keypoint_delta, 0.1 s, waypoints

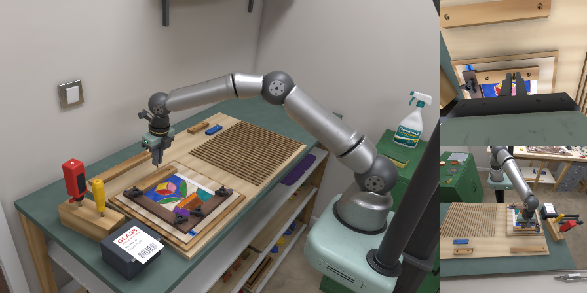R -167 655 973, -7 100 6, 58 -1 81, 8. Base. Camera 762, 4 51 86, 100 -8 0

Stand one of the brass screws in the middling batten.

R468512430504500506496500494 B500500500
